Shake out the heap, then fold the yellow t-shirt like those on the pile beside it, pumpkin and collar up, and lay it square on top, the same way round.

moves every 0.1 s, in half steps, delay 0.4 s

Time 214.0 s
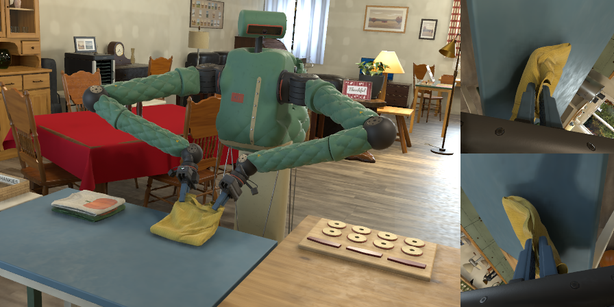C515 R463663691493572431533567566007e360580779 L495663676449572452468433433008e633576668

R483442467524500489500 L483442467522500488500
R482440466525500488500 L483442464525500488500
R481440463525500488500 L481442463525500488500
R479438462525500488500 L481438463525500488500
R482442466525500488500e513454484 L482442466525500488500e463448494
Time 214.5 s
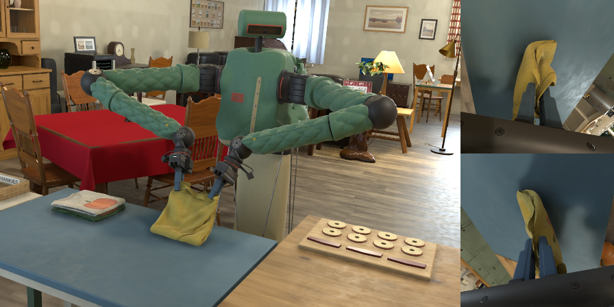C515 R459649683500584445538551577007e359562779 L491649667457584466463449422008e630558666

R484440470525500488500 L484440470526500486500
R487442477522500488500 L487444477525500488500
R491446482521500490500 L489446483521500490500
R493448486517500492500 L492446487517500492500
R495450489514498493500e509490487 L495448489514500493500
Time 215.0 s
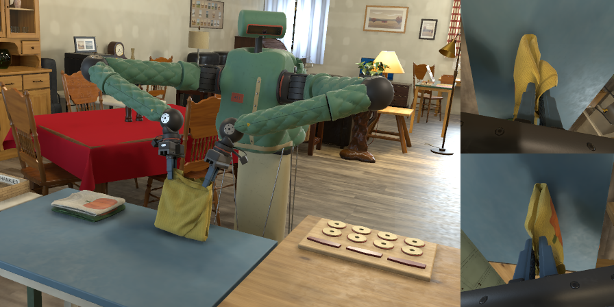C515 R454634673510593465543528586007e361548777 L486635658466593486458472414008e624543665

R496452492513500494500e509490487 L497452491512500493500
R496452492512500493500e513488484 L496454492512500493500
R498458496511500495500e511496483 L498460496511500495500e481494497
R498464499511500495500e510502485 L499464497511500495500e482496495
R500474500 L500472500e482496495
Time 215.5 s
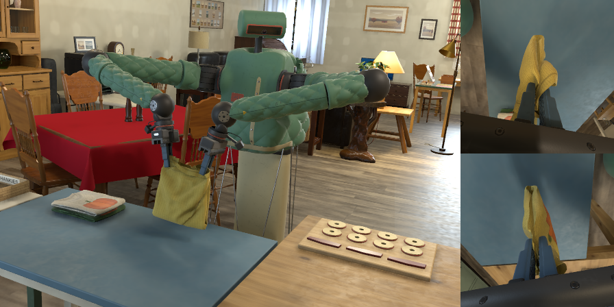C515 R452621669517596479544512589007e362543776 L484622653473596500457488411008e621538665

R501484503504500498500 L501484503505500496500
hold
R501494503
hold
hold
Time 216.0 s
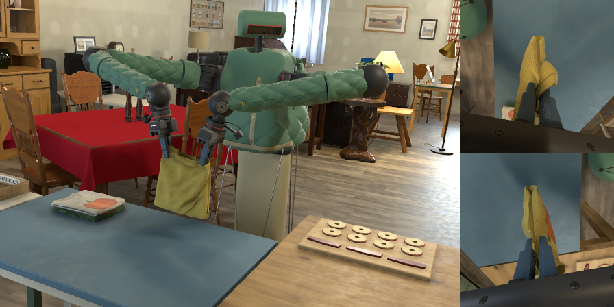C515 R452614668520597486544504590007e363541775 L484614652477597508456497410008e620535665

hold
hold
hold
hold
hold
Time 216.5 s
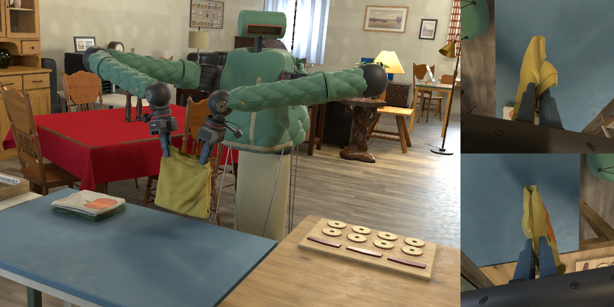C515 R452614668521597486544504590007e364541774 L484614652477597508456497410008e620535665

hold
hold
hold
hold
L501496503500502500500
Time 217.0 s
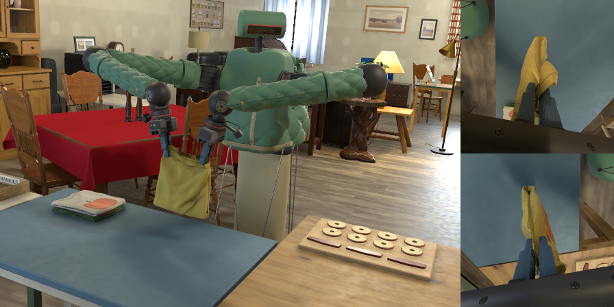C515 R452614668521597486544504590007e364541774 L484614652477597508456497410008e620535665

R502496504500502500500 L502496501
R504496505502506501500 L503496499500506500500
R508496506502508501500 L502496497500508500500
R511496505500512500500 L504496493500510500500
R513496506500514500500 L506496492501512498500
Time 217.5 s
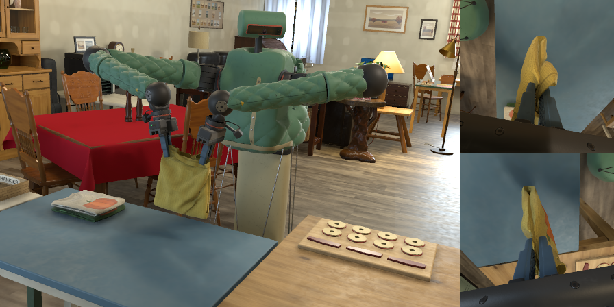C515 R452614668520597486544504590007e364541774 L484614652477597508455497411008e620535665

R516494508500516500500 L507494490501516498500
R519494508503518499500 L505494489498518499500
R519494508503520499500 L506494487498520499500
R523494508502522501500 L507494486498524499500e478510493
R525494509500524500500e517490478 L507494483501526498500e480508494
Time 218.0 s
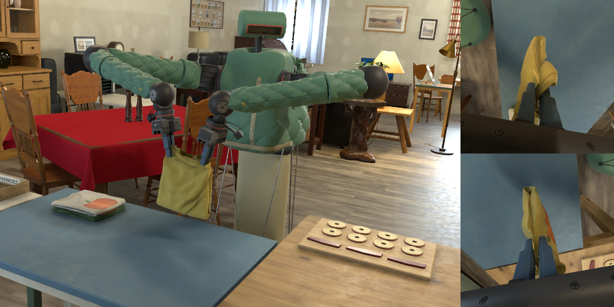C515 R455614669518597484554503584007e365539773 L485614650479597511447498415008e620537665

R528494509502526501500 L507494483499526497500
R527494506502528501500 L507492483498526499500
R532494507502530501500 L506494484498528499500
R533494508503530499500 L507494483499530497500
R533492508503530499500 L504494483499530497500
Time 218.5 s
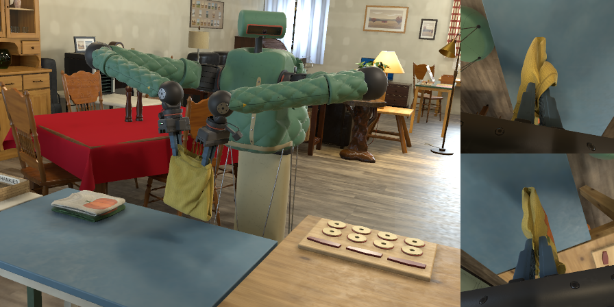C515 R461613670515597482569503572007e368535770 L487613645482597514430498428008e619537665

R536492507500532500500e529488467 L502492482498532499500e471510493
R537492506500532500500e532486466 L504492483498532499500e471508493
R538492504503532499500e534490463 L504492486498532499500e471508493
R538494504503534499500 L504492486497534498500
R539494502502534501500 L502494487497534498500
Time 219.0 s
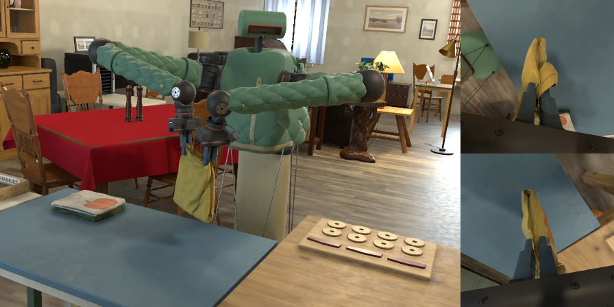C515 R470612671509598481586502551007e373531765 L488613640487598518414498449008e617539664

R540494501502532501500 L499494487498532499500
R542492499501532498500 L501494488498532499500
R540492498501532498500e539494463 L502494489498532499500e468506493
R539494499501532498500 L500492493498532499500
R540492498503532499500 L499490494498532499500
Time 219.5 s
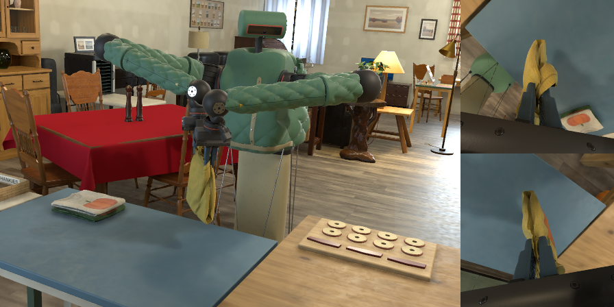C515 R480611671503598481597502524007e382526756 L489611636494598519403499476008e613540663

R538494497503530499500 L499494494496530499500
R537492496501528498500 L499494494497528501500
R535494494501528498500 L501494496498528499500
R533494493500528500500 L501494498498528499500e474504495
R532494495500526500500e539498471 L500494500498526499500
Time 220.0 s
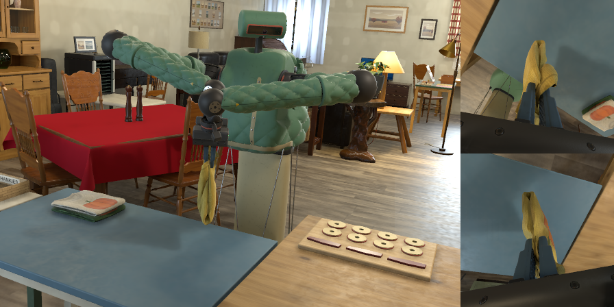C515 R491610669499598483600501496007e391523749 L490611633500598518400499504008e610540662

R529494496501522498500e537498474 L500492500497522501500
R528492494501522498500e534504474 L500492500497522501500
R525494495500520500500 L500494500498520499500
R521494497500518500500 L499496502498518499500
R517496497501514498500 L498496503498516499500
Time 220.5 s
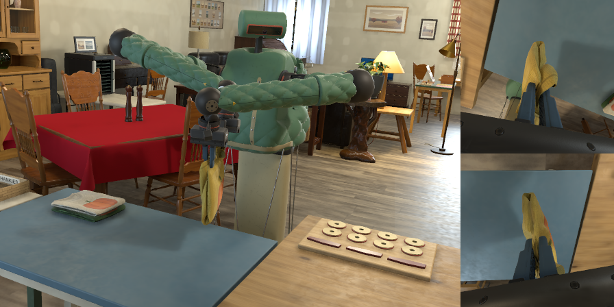C515 R499609667496599484596500473007e400520743 L490610631504599517404499526008e608539662

R514496497501512498500 L501496503500512500500
R511496498500510500500 L501494503500510500500
R510496499500508500500
L498496503497504501500
R501496503
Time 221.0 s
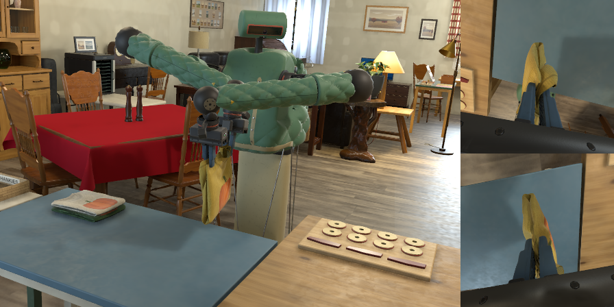C515 R505609665494599486591500460007e406519739 L490609631507599515409500540008e606540662

L498496503500502500500
hold
hold
hold
B500499500
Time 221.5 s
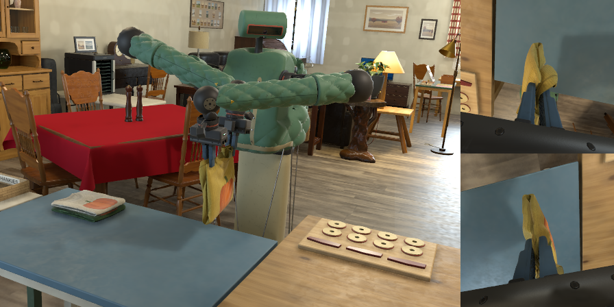C515 R506609664493599486590500457007e407519738 L490609631507599514410500543008e606540662

B500494500
B500485500
B500476500
B500467500
B500458500
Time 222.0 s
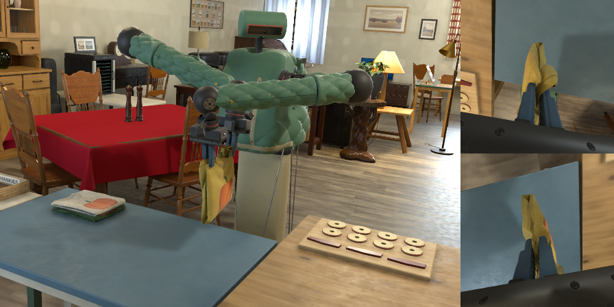C515 R506609664493599486590500457007e406519739 L490609631507599515410499544008e606540662

B500451501
B500445500
R504498501500502500500 B500438500
B500435500
B500430500
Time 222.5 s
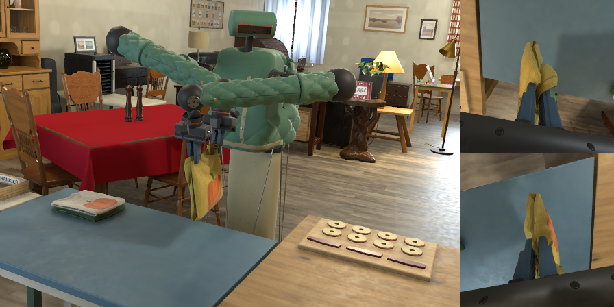C515 R489609672494599486590500457007e390519747 L473609639507599514410500544008e589539670

B500429499
B500428499
R502496504 B500427499
B500428500
B500430500
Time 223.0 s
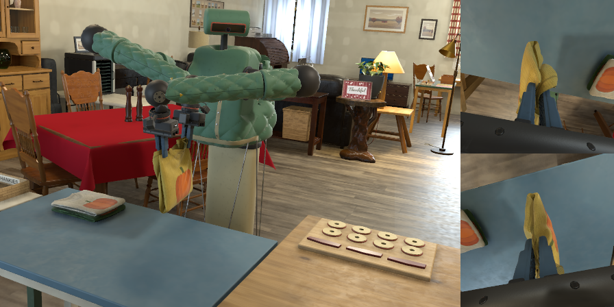C515 R459609687493599486590500456007e360519761 L443609653507599515410500544008e559540684

B500436500
B500440500
B500446500
B500454499
B500461499
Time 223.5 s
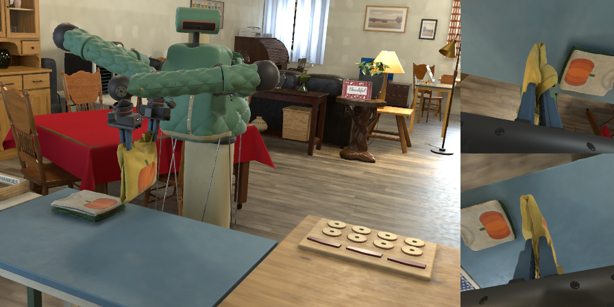C515 R426609703494599486590500456007e328519776 L411609669507599515410500544008e528540700

B500469500
B500478500
B500488500
hold
hold
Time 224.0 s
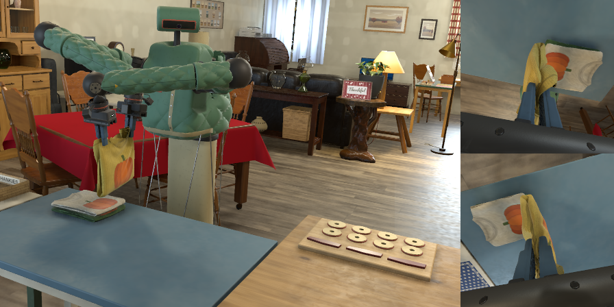C515 R406609713494599486590500456007e308519786 L390609679507599515410500544008e507540710

hold
hold
hold
hold
hold
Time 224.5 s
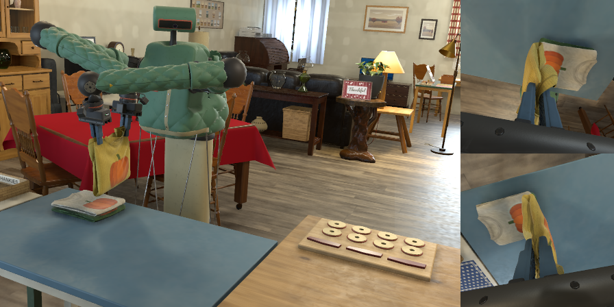C515 R404609713493599486590500456007e305519787 L388609680507599515410500544008e504540711

hold
hold
hold
R498496503
hold
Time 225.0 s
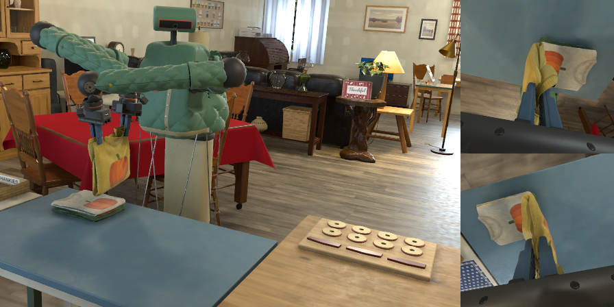C515 R403609714493599486590500456007e305519788 L387609680507599515410500544008e504540711

L497496505
hold
hold
hold
hold
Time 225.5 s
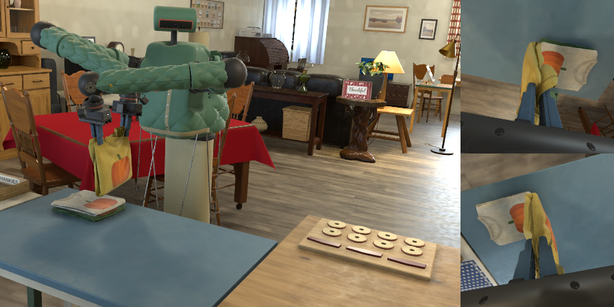C515 R403609714493599486590500456007e305519788 L387609680507599515410500544008e504540711

hold
hold
hold
hold
hold
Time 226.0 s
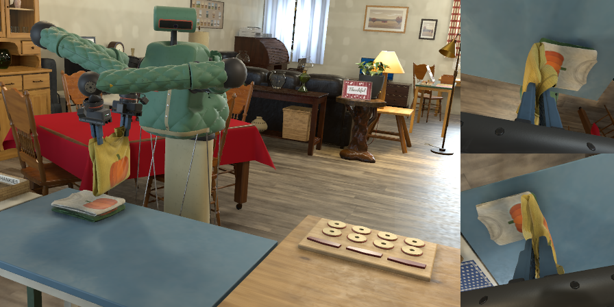C515 R403609714493599486590500456007e305519788 L387609680507599515410500544008e504540711

hold
hold
hold
hold
hold
